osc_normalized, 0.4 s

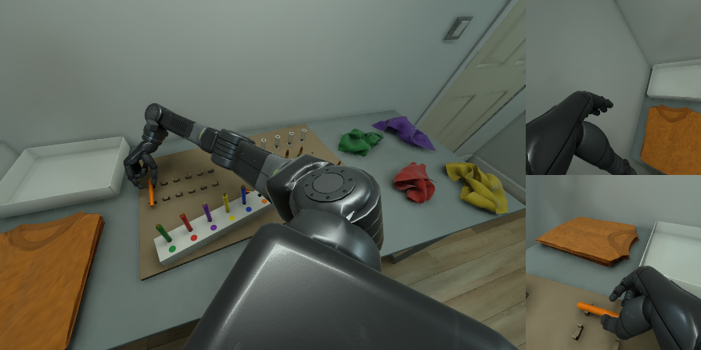R 561 -229 863, -46 35 -82, 61 79 0, 13, tips 15 27 125, 15 66 126, 7 44 74, -10 40 66, -22 39 59. L 524 153 1372, 0 0 -100, -100 0 0, 96, tips 15 12 123, 21 -106 124, 4 -106 125, -13 -107 122, -28 -104 102. Base. Head -61 48. Camera 56 -70 1369, 29 -59 -76, -87 -49 4

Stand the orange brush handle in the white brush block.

[0.001, 0.001, -0.150, 0.000, 0.000, 0.000, 0.73, 0.000, 0.000, 0.000, 0.000, 0.000, 0.000, 0.000, 0.000, 0.000, 0.000, 0.000, 0.000, 0.000, 0.000, 0.000, -0.002, -0.001, 0.001, 0.000, 0.000, 0.000, -1.00, 0.000, 0.000, 0.000, 0.000, 0.000, 0.000, 0.000, 0.000, 0.000, 0.000, 0.000, 0.000, 0.000, 0.000, 0.000, 0.000, 0.000, 0.000, 0.000, 0.000]
